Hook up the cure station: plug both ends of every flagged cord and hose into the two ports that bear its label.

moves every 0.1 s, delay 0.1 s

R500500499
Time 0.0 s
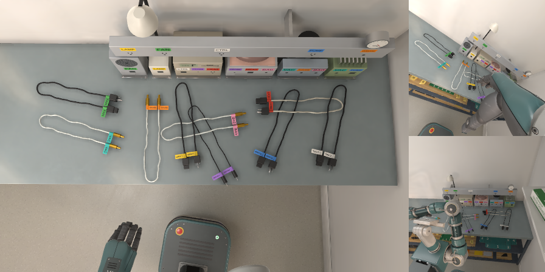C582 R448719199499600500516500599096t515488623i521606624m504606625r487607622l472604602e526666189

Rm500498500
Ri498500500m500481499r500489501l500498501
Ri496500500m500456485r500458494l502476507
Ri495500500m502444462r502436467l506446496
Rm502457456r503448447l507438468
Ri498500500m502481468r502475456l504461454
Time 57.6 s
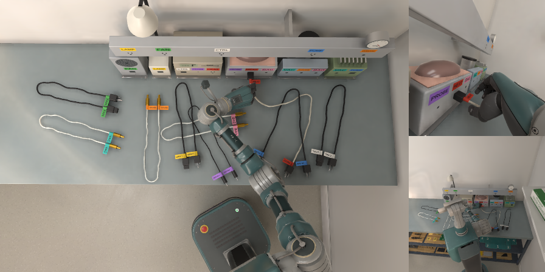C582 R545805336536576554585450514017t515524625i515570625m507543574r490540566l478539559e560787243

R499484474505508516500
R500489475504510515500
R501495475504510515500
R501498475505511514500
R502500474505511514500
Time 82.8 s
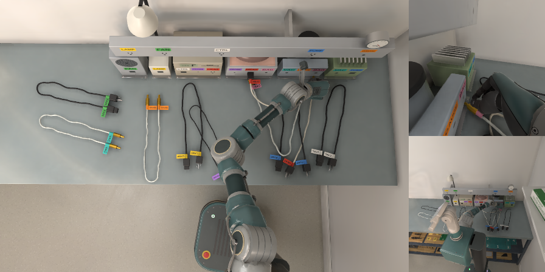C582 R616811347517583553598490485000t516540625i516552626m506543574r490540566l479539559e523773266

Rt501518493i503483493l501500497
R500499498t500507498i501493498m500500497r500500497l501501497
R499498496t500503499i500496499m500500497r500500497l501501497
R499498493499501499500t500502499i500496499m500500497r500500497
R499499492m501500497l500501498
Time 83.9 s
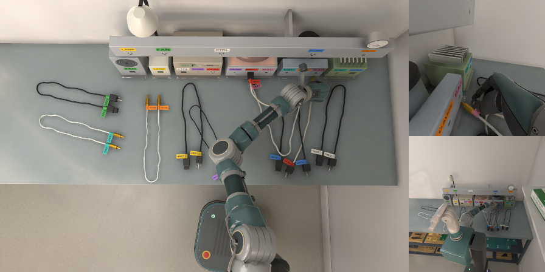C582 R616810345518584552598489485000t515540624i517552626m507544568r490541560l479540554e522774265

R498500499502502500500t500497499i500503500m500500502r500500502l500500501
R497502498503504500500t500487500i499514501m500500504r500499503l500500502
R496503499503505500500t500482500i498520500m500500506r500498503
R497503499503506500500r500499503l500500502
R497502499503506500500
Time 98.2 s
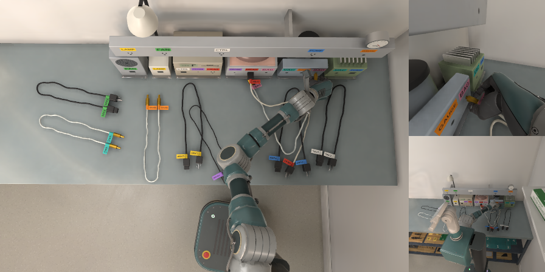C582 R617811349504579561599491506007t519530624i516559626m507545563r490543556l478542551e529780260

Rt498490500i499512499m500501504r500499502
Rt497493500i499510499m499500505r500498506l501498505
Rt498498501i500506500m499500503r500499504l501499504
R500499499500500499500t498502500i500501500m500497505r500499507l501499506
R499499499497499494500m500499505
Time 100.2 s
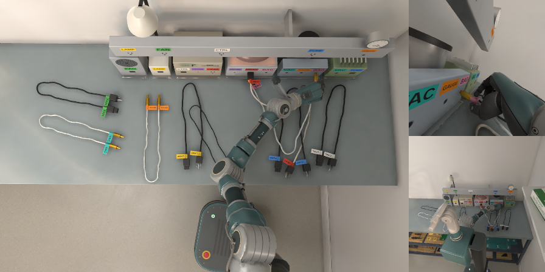C582 R615811344549573547577439515009t515530624i515564625m507543574r490540565l478539559e524789249

Rt500499500
R501499498
hold
hold
hold
R499501499500501500500
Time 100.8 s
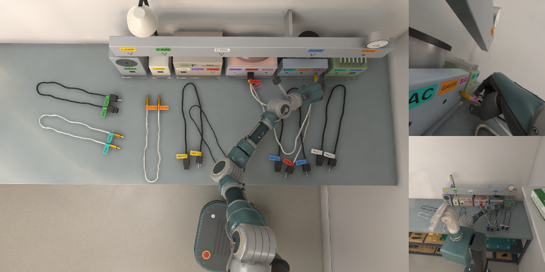C582 R616811343549573547578439515012t515527624i515566625m507543574r490540566l478539559e524789249

R497502500t500503500i500497500
Rt500506500i500495500
hold
Rt500505500i500495500
Rt500505500i500495500
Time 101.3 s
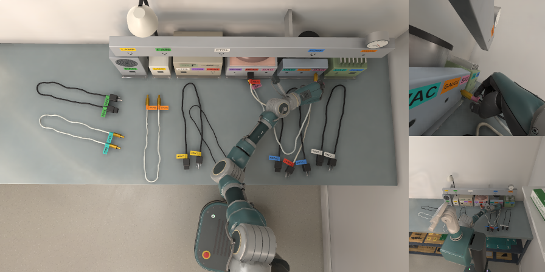C582 R615812344549573547578439514005t515533624i515562625m507543574r490540566l478539559e524789249

Rt500505500i501495500
Rt500505500i501494500
Rt501505498i501494498
Rt502516494i503483493m500500498r500500498l501500498
Rt503527487i505473486m500500497r500500497
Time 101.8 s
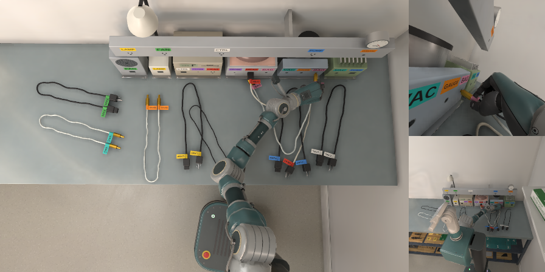C582 R615812344549573547578439514000t515536625i516558626m507543574r490540566l478539559e524789249

Rt503530486i506471485m500500497l501500497
R499498503i506471485m500500497r500500497
R499498507t503529486m500500497r500500497l500500498
R498499509m500500497l500500498
R497500511i506470485m500500497r500500497l500501498
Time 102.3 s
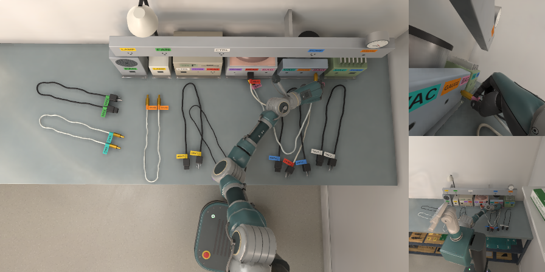C582 R616812344550573546578439514000t514538624i516557625m507544569r490540561l479539556e525789249

R497501512
R496501514m500500497r500501497l500501498
R496501515
R495501514
R494502512t506529487m500501497r499501498l500501498
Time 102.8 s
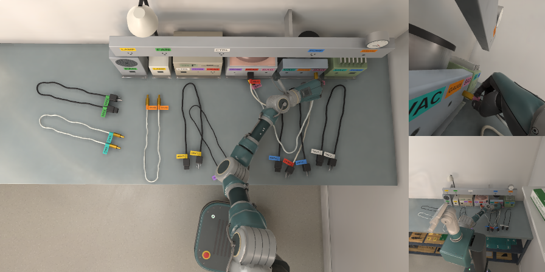C582 R616812346550573546578439512000t512539623i516558626m507544565r491541558l479541553e528788251

R493503512
hold
R493503511t507528487r500502499
R497500507e498498503
R500497503e496497503
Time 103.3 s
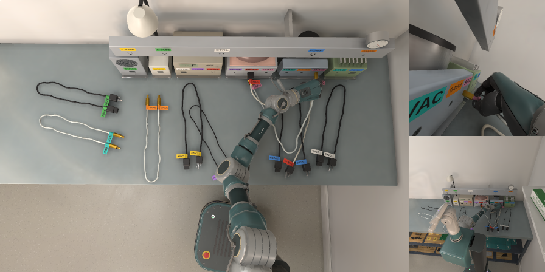C582 R615812346551573546578439512000t512540623i515559626m507545563r490543556l478542551e528788251

R500497503e498498502
Re501499502
hold
hold
R496495501
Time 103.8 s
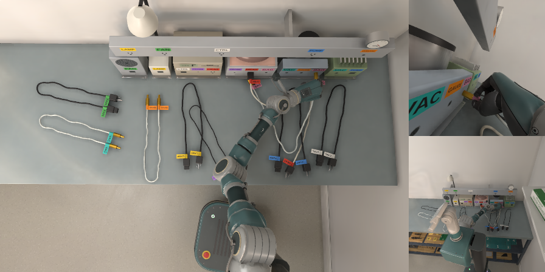C582 R616812346550574546578439513000t512539624i516559626m507545563r490543555l478542551e526788251

R495493498
R496494499500499499500t506529486i507467483
R497495501t505528486
Rt504520491i505476489m500500502r500499502l500499501
R497495501t502502498i501494496m500499504r500498506l501498505
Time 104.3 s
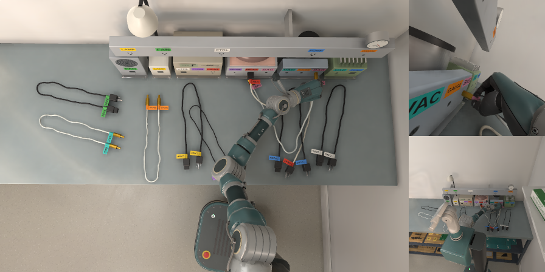C582 R615811346550574546578439514000t513539624i516558626m507545563r490543556l478542551e525788250

Rt502490500i500506499m499499509r500499506
Rt502488501i499508500m500499506r500498508l501499507
Rt501488501i499509500m500500503
Rt500494501m500500502
Rt500499500i500501500l500500501
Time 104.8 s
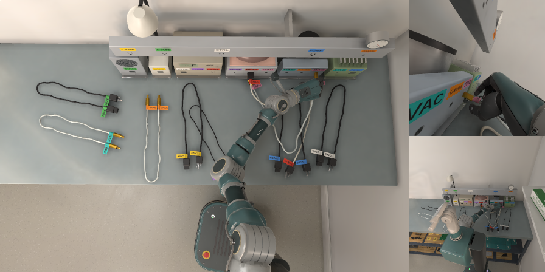C582 R614810346550573547577438514013t515527624i515566625m507544571r490540565l479539559e524788250

R500497498m500500502r500500501
R495490491502499503500m500500502
R490483483503497506500m500500502
R489482479504496508500
R492484479505496510500
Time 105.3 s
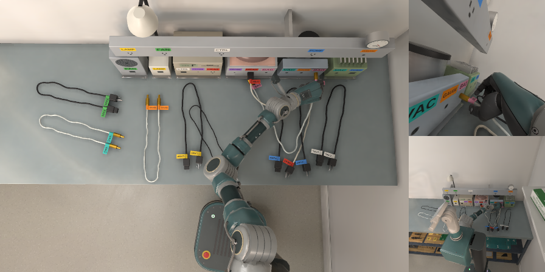C582 R612806342544574550581443514013t515527624i515567625m507543574r490540566l479539559e518786251

R489488481505494512500
R480491484505492514500
R468494488504491516500
R459496493502490517500
R455498496501490517500
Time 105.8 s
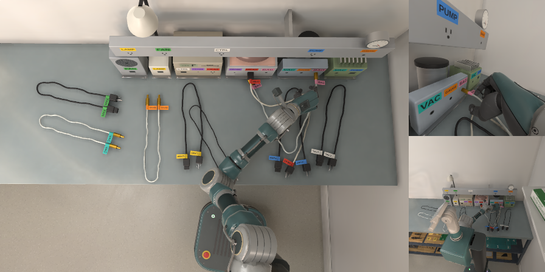C582 R599801334518578560590463522013t515527624i515567625m507543574r490540566l479539559e515792240

R455500498500490516500
R455503498500491516500
R455508499499491517500
R460511500499492515500
R468512502499493512500
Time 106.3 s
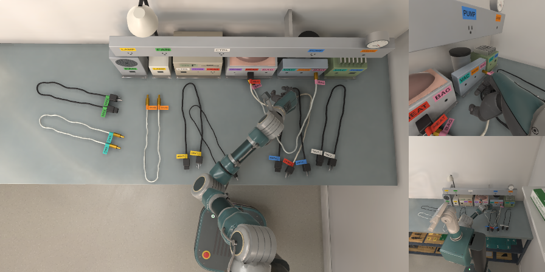C582 R573803334483578560592491538013t515527624i515567625m507543574r490540566l479539559e507792235

R480510503499496508500
R491505501
hold
R501499499
hold
R500502501500500501500t500504500i500495500
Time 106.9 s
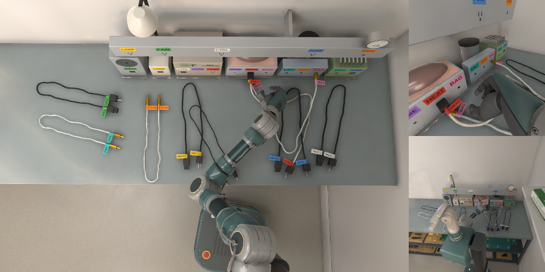C582 R565807335473577558591500542013t515527624i515567625m507543574r490540566l479539559e504791234

R498507504500499502500
R497510507499499503500t500504500i500495500
R496512508498500504500t500504500i501495500
R495512508499500504500t500504500i501495500
R495513507499500503500t500504500i501495500
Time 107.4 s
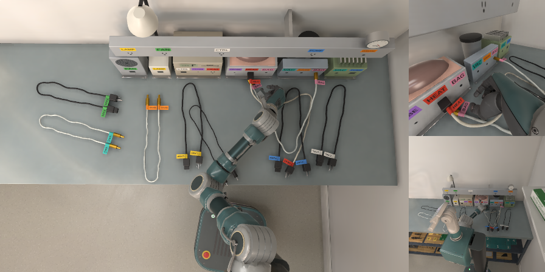C582 R564811338469577557590504543006t515531624i515561626m507543574r490540566l479539559e505790236

R496512507499500503500t500504500i500495500
R496512508499500503500t500504500i500495500
R496512508499500502500t499504500i500495500
R496512507t500504500i501496500
R501509504t500504500
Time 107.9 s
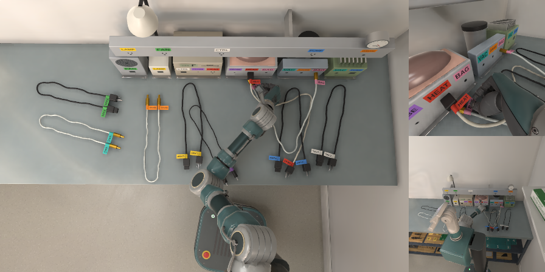C582 R561818343465576555590510543000t515538624i516553626m506543574r490540566l479539559e505789239

R510505500t500504500
R517503497t499503499i501494498
R521502496t499509497i501488496m500500498r500500498l500500498
R522501495t500515494i503483493m500500497r500500497
R522499495t501514495i503486495m500500497l501500497
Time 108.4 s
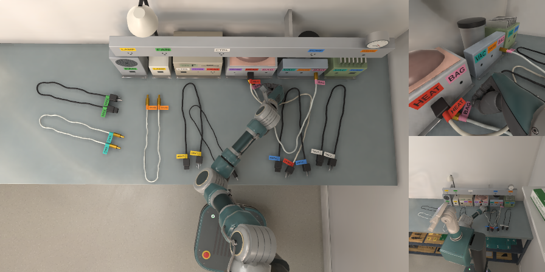C582 R566821343465576555590510543000t516540625i517551625m506543574r490540566l479539559e510791240

R522499495t501515494i503485494m500500497r500500497
R522499496t501516494m500500497r500500497l501501498
R521499496m500500497r500500497l500500498
R521499496t501511497i502491497m500500497r500500497l500500498
R516496496t500510497i501493497m500500497r500501498l500500498
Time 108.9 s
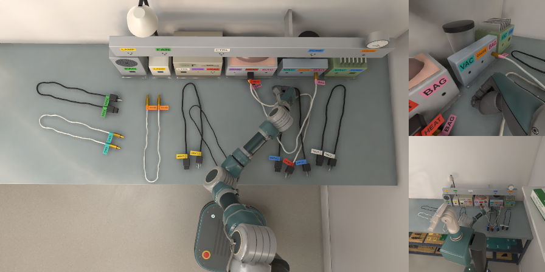C582 R578820341465576555590510543000t515540624i517549625m507543569r490540561l479540555e518792241

R507490496t502519493i504482492m500501498l500501498
R499483493500502497500t502517494i503484493l500501499
R494479488499504494500t501505497i501497498m500500503r500500502l500500502
R492480485498505492500t501491499i499514500m500500506r499500504l501498503
R493484486498505493500t500484500i498521501m500500506l500499505
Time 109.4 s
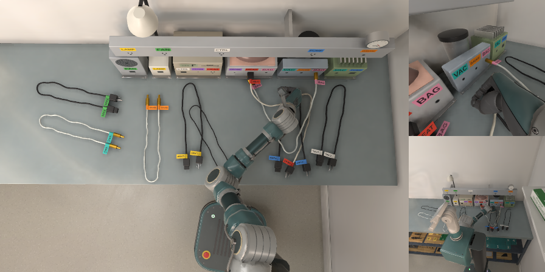C582 R582814338470578555591507540000t515540625i517550625m507544566r491541559l479540553e518792241

R495489491499504495500i498518501m500500506r500500502
R498495496r500500502l500500503
Rt500497500m500500502r500500502
Rr500500502
Rr500500502
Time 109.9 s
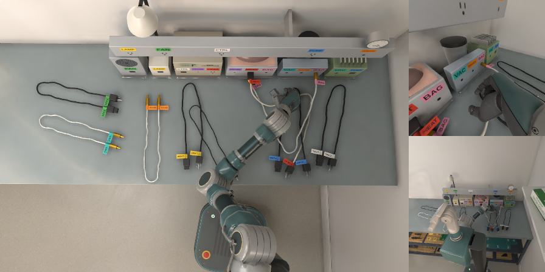C582 R580810334479581555594500535017t515525624i515569626m507544574r490540564l479539559e512792239

R495501500501499501500t500506500i500493500
R484503502501497504500
R475506504501495507500i500493500
R470507505501495508500t500504500i501493500
R470509508501496506500t500504500i501493500
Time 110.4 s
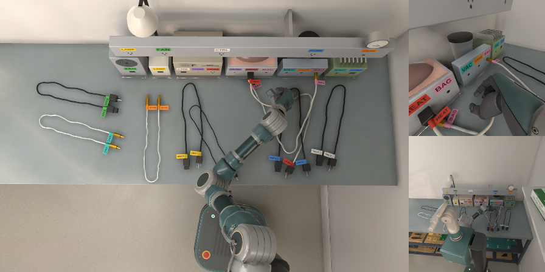C582 R572812336471578555592506540008t515530624i515562626m507544575r490540566l479539559e510791238

R473513512501497504500t500504500i501493500
R479516514t500505500i501493499
R486517514t500505500i501494499
R491514511t500505500
Rt500505500
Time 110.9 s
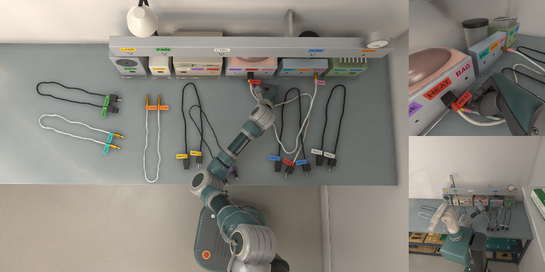C582 R560819343465576554590510543000t516537624i517552625m507544575r490540566l479539559e506790238

Rt499504500
Rt498502500i500499500
Rt499505498i501494498m500500499r500500499
R501503499t499512495i502487495m500500497r500500497l500500498
R503503498t500518492i503481492l501500497
R506503497t500517493m500500497r500500497
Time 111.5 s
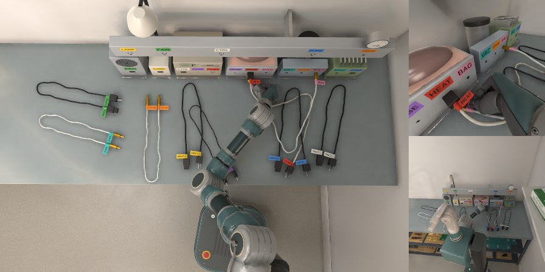C582 R560820344465576555590510543000t517541624i517551625m507544573r490540564l479539558e506789239

R508502495t499509496i502490496m500500497r500500497l501501497
R507501494t498502499i500497499m500500497r500500497
R504500496t498502499m500500497r500500497l500500498
Rm500500497r500501498l500501498
Ri500497499m500500498l500501499
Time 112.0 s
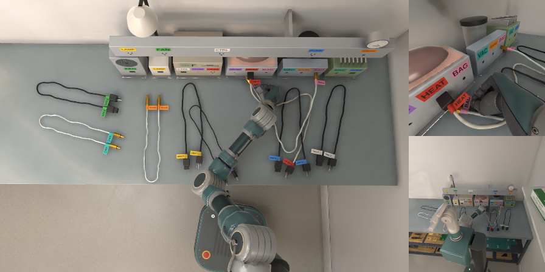C582 R562821342465576555590510543000t516539624i517551625m507544568r490540560l479540554e507790238

Rr500501500l500501500
R501498498501498500500t499502499i500498499m500500501l500500501
R501495496501494499500t499497499i499504500m500500503r500500502l500500502
R500491495501491497500t499492500i498511501m500500506r500498503l500500503
R499490494502489496500t499490500i498513500m500500506r500498504l500498505
R498492494503488496500l501498503
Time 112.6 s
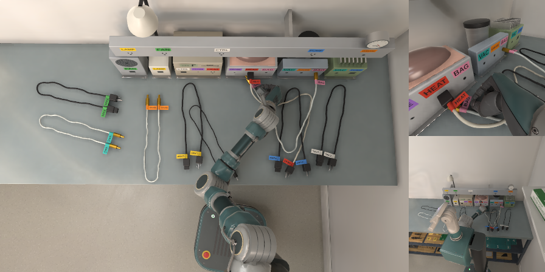C582 R562819341463577553586508550000t515537623i516555626m507544570r490541561l478541555e510793236

R497495494502488496500t500497501r500500502l501499503
R496498494502488496500r500500502
R495499495502488496500l500500501
R495499494502488496500r500501501
R495499494502488497500
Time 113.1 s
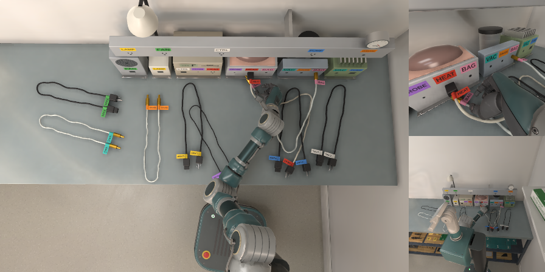C582 R560817338458578547574499568009t515530625i515564625m507544574r490539565l479539560e519797230

R495503496502489498500i500499500
R494511499501492499500
R495514500500495499500
hold
R499503499t498499500i500499500
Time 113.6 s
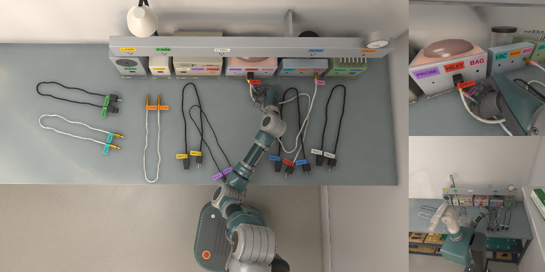C582 R557820337454579541561495579007t517532625i515564625m507544574r491540566l479539560e525800226

hold
Rt497498500
Rt497504500i500495500
R499501499t498504500
R502501498500502500500i501495500
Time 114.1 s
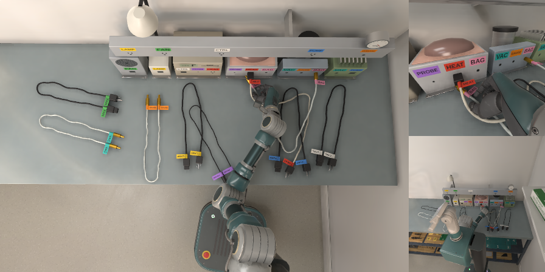C582 R557820337453579540561495579003t517534625i516560626m507544574r491540566l479539560e526800226

R508501496500505500500t498505500i501495500
R514501493500509500500t498504500i501495500
R518501490500513500500t497504500i500495500
R518501490500514500500t497505499i500494499
R517501492500514499500t497506500i501493499
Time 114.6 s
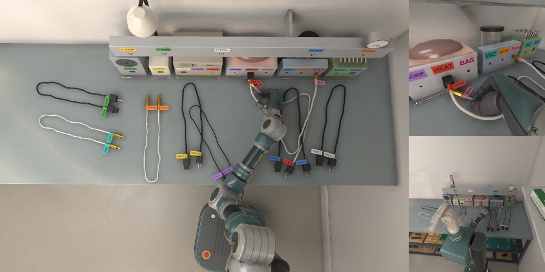C582 R563820335459578547571495570000t518537625i516555626m507544574r491540566l479539560e523800225

R516501493500515499500t497508499i501493498
R514501494500515500500t498507498
R513502495500515500500t498512496i502487496m500499498r499500498l500501498
R513502496500514500500t499517493i503481493m500500497r500500497l501500497
R512502496499514500500t499518493i503481493m500500497
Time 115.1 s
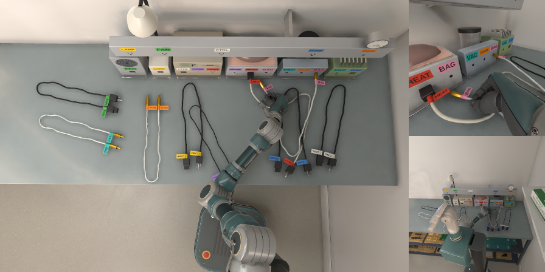C582 R570820333473578556587495549000t518538626i516554626m507544573r490540565l479539559e513797227

R511502496499512499500t499519493m500500497r500500497l501500497
R508502497499509499500m500500497r500500497
Ri503482493m500500497l500500498
R502502498500502500500m500500497r500500497l500500498
Rm500500497l500500498
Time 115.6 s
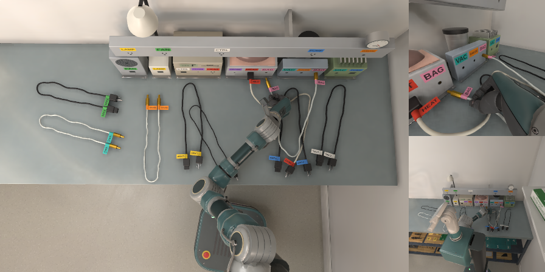C582 R575820332482578559593495536000t519537626i518553626m507544568r491540560l479539555e506793232

Rm500500497r500501497l500501498
Rt497518494i500484494r500500499l500500499
Rt497507497i499495498m500500503r500500502l500500502
Rt496493498i497510499m500499507r500500506l500499504
Rt497488498i498519500m500499508
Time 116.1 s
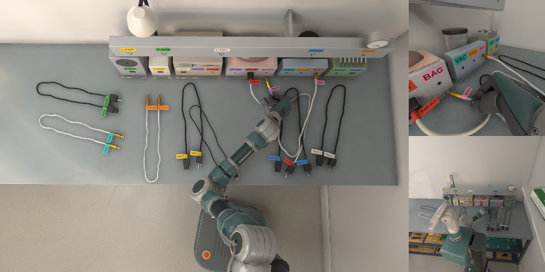C582 R575820332482578560593495535000t518536626i517552626m507544567r491540559l479540554e506793232

Rt496486499i498519499m499500506r500499503
Rt496486500i499514498m500500502r499500502l500500502
Rt496489500i500504499m500501501r499500502
Rt496491500i500499500
R500501499t496493500i500497501r500500502l501500502
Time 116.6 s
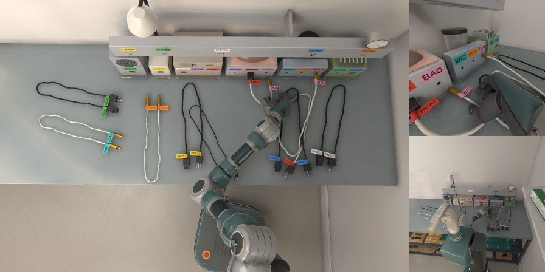C582 R575820332482578559593495535018t517524623i515572625m507543574r490540565l478539558e506793232

R500499499t495494501
R499495500
R498487503499501500500
R497482507498503499500t498500501
R495482510498504499500t502505500
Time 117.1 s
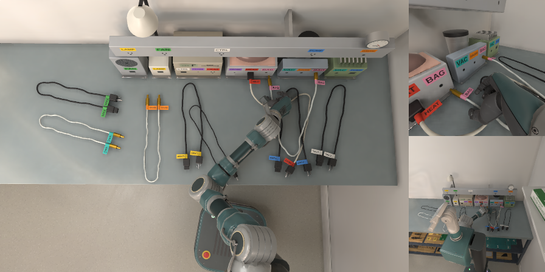C582 R574817333483579559594495534023t512518624i515570625m507544574r490540566l479539560e505792233

R495487510498504499500t503506500
hold
hold
hold
hold
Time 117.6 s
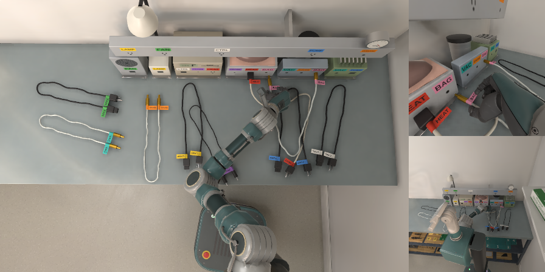C582 R573813336486581557595495531018t515524624i515570625m507544574r490540566l479539560e501787239

hold
R500497501500505501500
R499494502500510502500
R497492504500514503500
R496495505500515502500
R497508512500513498500
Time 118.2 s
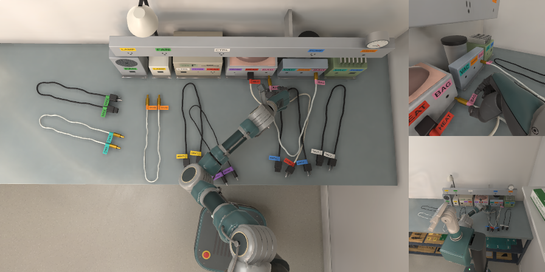C582 R572811338493580559599498515018t515524624i515570625m507544574r490540566l479539560e492777246

R497522518500508494500
R498526516501503495500
R499522510501501497500
R501512503
R500506499
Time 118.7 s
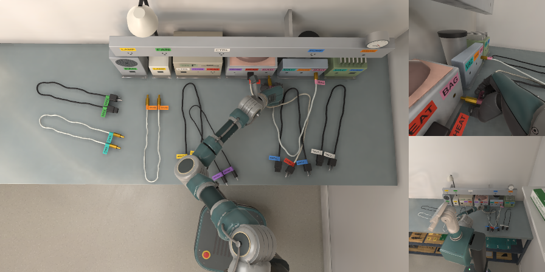C582 R572820345504580560599491505017t516525624i515570625m507544574r490540567l479539560e493774250

hold
R500505499t496498501
Rt495498501
Rt494497501
Rt495499501i500497500
Rt496503500i500495500
Rt496504500
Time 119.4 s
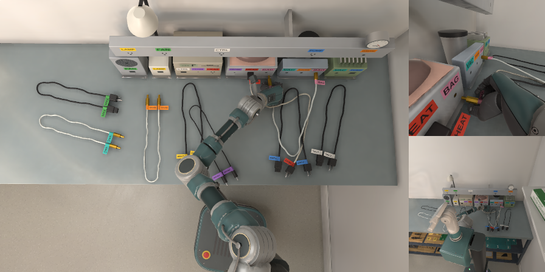C582 R571820346504580560600491505015t519527624i515569625m507544574r490540566l479539560e493774250

Rt496504500i500495500
Rt496504500i500495500
Rt496503500i500495500
Rt496504500i501494500
Rt496504500i501494500
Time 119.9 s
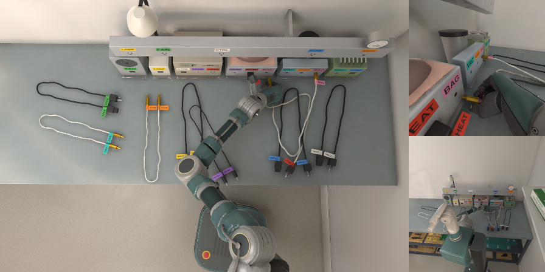C582 R571820346504580560600491505006t519532624i516561626m507544574r490540566l479539560e493774250

Rt496505498i501494498r500500499
Rt498517494i503483493m500500498r500500497l500500498
Rt499528487i505473486m500500497l500500497
Rt499531486i505471485m500500497r500500497l501500497
R501502498t499531486m500500497r500500497l501501497
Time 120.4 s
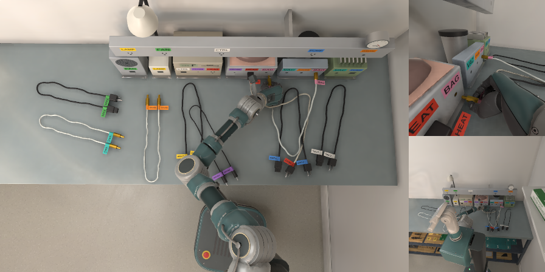C582 R571821346504580560600491505002t520533624i517558625m507544572r490540564l479539558e493774250

R501500497t499530487m500500497r500500497
R501497497m500500497r500500497l500500498
R500492495499501501500t499530486m500500497r500500497l500500498
R498486493500502502500t499527488i504474487m500500497l500500498
R496485492500503504500t499519493i503482492m500500497r500501497l500501498
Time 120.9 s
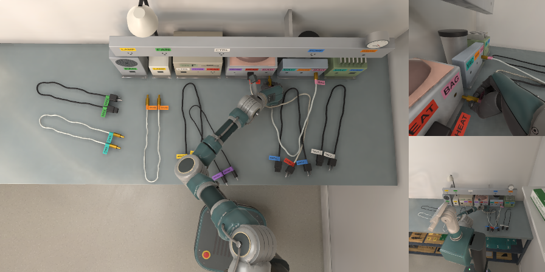C582 R571820345504580560600492504002t519534624i516558625m507544568r490540560l479540554e492774250

R496486493500503505500t498513495i502487495m500500497l500501498
R497489495499503505500t498513496i501487495m500500497r500501498l500501498
R496492497499504505500i501486495r500501499
R496493497500504506500m500501498l500501499
R495493497500503506500
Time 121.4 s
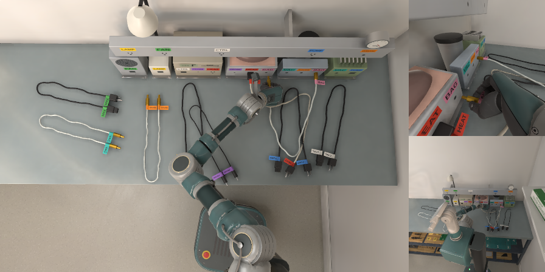C582 R569813343501581559600500498003t518533624i516558625m507544564r490541557l478541551e488768252

R496493497500503505500t501515495i502487495r499501499
R497494497500503505500
hold
hold
hold
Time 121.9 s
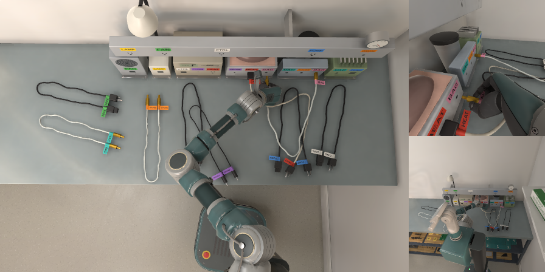C582 R566811342497581559599509493003t518533624i516558625m507545562r490542556l478542551e485763254

hold
R499500504
R498501508
R499501507
R501500503
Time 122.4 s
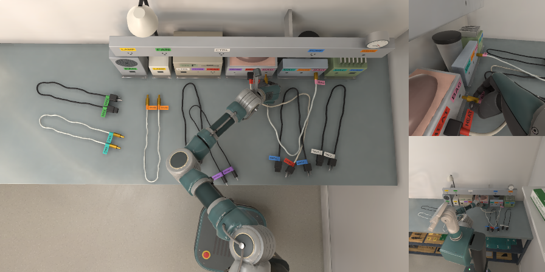C582 R565811345497581559599509493003t518533624i516558625m507545562r490542556l478542551e486763255

R501499501
R501499501
R501499502t502514495r500501500
R501498502499500500500
hold
